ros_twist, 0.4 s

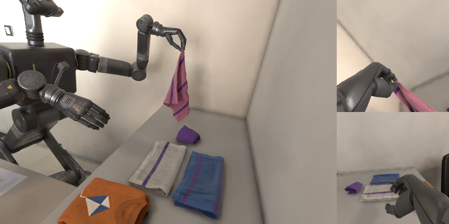R 500 -92 1009, 27 65 -71, 96 -19 18, 38, tips 15 20 124, 21 73 125, 4 73 125, -13 74 122, -28 76 110. L 576 377 1235, 55 16 -82, -79 -23 -57, 0, tips 17 -46 122, 22 -60 126, 4 -52 123, -13 -51 122, -28 -53 109. Base. Camera 954 -517 1304, -38 83 -40, 89 45 9

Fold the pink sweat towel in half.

right_twist: {linear: {x: -0.005, y: 0.012, z: 0.027}, angular: {x: 0.19, y: 0.03, z: -0.07}}
right_gripper: {position: 0.037}
right_thumb: {thumb_x: 0.000, thumb_y: 0.003, thumb_z: 0.000}
right_index: {index_x: 0.000, index_y: 0.000, index_z: 0.000}
right_middle: {middle_x: 0.000, middle_y: 0.000, middle_z: 0.000}
right_ring: {ring_x: 0.000, ring_y: 0.000, ring_z: 0.000}
right_little: {little_x: 0.000, little_y: 0.000, little_z: 0.000}
left_twist: {linear: {x: 0.018, y: -0.068, z: 0.044}, angular: {x: 0.03, y: -0.09, z: 0.06}}
left_gripper: {position: 0.000}
left_thumb: {thumb_x: 0.000, thumb_y: 0.000, thumb_z: 0.000}
left_index: {index_x: 0.000, index_y: 0.000, index_z: 0.000}
left_middle: {middle_x: 0.000, middle_y: 0.000, middle_z: 0.000}
left_ring: {ring_x: 0.000, ring_y: 0.000, ring_z: 0.000}
left_little: {little_x: 0.000, little_y: 0.000, little_z: 0.000}
cmd_vel: {linear: {x: 0.000, y: 0.000}, angular: {z: 0.000}}
